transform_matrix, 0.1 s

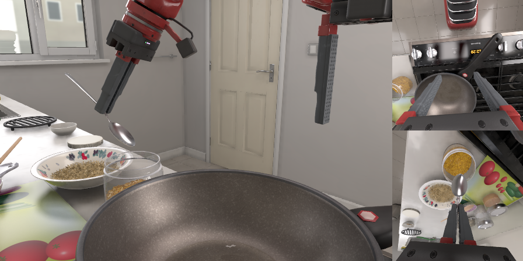R 703 -470 1091, 33 -37 -87, 88 46 14, 5. L 585 -105 1107, 0 0 -100, 0 100 0, 80. Camera 925 -1 1176, -65 -71 -26, -73 68 -1
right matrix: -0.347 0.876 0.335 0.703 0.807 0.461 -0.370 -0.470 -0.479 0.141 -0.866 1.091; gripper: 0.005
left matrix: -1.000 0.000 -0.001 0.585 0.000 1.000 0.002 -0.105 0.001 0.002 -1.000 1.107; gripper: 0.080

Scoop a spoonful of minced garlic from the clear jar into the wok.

right matrix: -0.361 0.864 0.350 0.708 0.797 0.481 -0.366 -0.461 -0.485 0.147 -0.862 1.090; gripper: 0.000
left matrix: -1.000 0.000 -0.002 0.585 0.000 1.000 0.003 -0.105 0.002 0.003 -1.000 1.107
